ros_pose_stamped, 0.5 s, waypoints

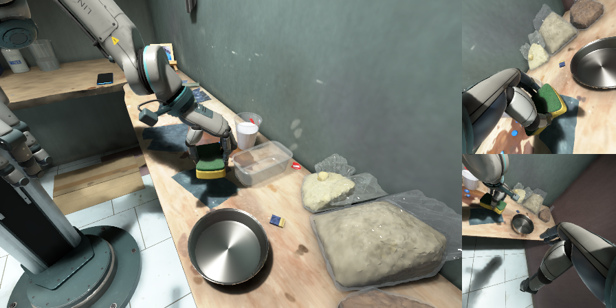R 492 22 260, 0 0 -100, 91 42 0, 93, tips 15 -10 122, 21 103 119, 4 105 123, -13 105 119, -28 101 98. L 585 307 102, 0 1 -100, -82 -58 0, 46, tips 17 -14 123, 21 -76 123, 4 -74 123, -13 -70 120, -28 -70 108. Camera 823 6 422, -42 66 -62, 84 54 2
right_pose: {position: {x: 0.4923, y: 0.0222, z: 0.2601}, orientation: {x: 0.539, y: 0.842, z: 0.000, w: 0.000}}
right_gripper: {position: 0.0931}
right_thumb: {thumb_x: 0.0148, thumb_y: -0.0097, thumb_z: 0.1220}
right_index: {index_x: 0.0213, index_y: 0.1034, index_z: 0.1191}
right_middle: {middle_x: 0.0039, middle_y: 0.1051, middle_z: 0.1229}
right_ring: {ring_x: -0.0125, ring_y: 0.1054, ring_z: 0.1195}
right_little: {little_x: -0.0284, little_y: 0.1015, little_z: 0.0984}
left_pose: {position: {x: 0.5850, y: 0.3073, z: 0.1020}, orientation: {x: -0.888, y: 0.460, z: 0.003, w: 0.002}}
left_gripper: {position: 0.0462}
left_thumb: {thumb_x: 0.0167, thumb_y: -0.0136, thumb_z: 0.1225}
left_index: {index_x: 0.0210, index_y: -0.0758, index_z: 0.1234}
left_middle: {middle_x: 0.0035, middle_y: -0.0738, middle_z: 0.1233}
left_ring: {ring_x: -0.0131, ring_y: -0.0700, ring_z: 0.1196}
left_little: {little_x: -0.0279, little_y: -0.0698, little_z: 0.1077}

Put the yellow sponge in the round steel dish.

right_pose: {position: {x: 0.4924, y: 0.0222, z: 0.2600}, orientation: {x: 0.539, y: 0.842, z: 0.000, w: 0.000}}
left_pose: {position: {x: 0.6707, y: 0.2196, z: 0.1023}, orientation: {x: -0.861, y: 0.508, z: 0.003, w: -0.001}}
left_gripper: {position: 0.0311}
left_thumb: {thumb_x: 0.0151, thumb_y: -0.0195, thumb_z: 0.1218}
left_index: {index_x: 0.0211, index_y: -0.0736, index_z: 0.1233}
left_middle: {middle_x: 0.0038, middle_y: -0.0709, middle_z: 0.1224}
left_ring: {ring_x: -0.0129, ring_y: -0.0672, ring_z: 0.1191}
left_little: {little_x: -0.0279, little_y: -0.0696, little_z: 0.1077}
